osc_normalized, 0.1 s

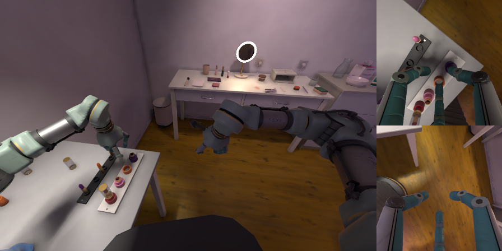R 490 -143 150, 39 7 -92, 43 -90 11, 49, tips 0 -33 146, 28 16 146, -28 17 146. L 565 237 101, 16 1 -99, 76 -64 12, 41, tips 0 29 146, 24 -14 146, -25 -14 147. Base. Camera 112 -12 586, 77 -10 -64, -13 -99 0

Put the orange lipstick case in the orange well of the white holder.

[-0.001, 0.004, 0.001, 0.000, 0.000, 0.000, 0.31, 0.000, 0.000, 0.000, 0.000, 0.000, 0.000, 0.000, 0.000, 0.000, -0.040, 0.130, 0.029, 0.031, -0.087, 0.000, 0.41, 0.000, 0.000, 0.000, 0.000, 0.000, 0.000, 0.000, 0.000, 0.000, 0.000, 0.000, 0.000]
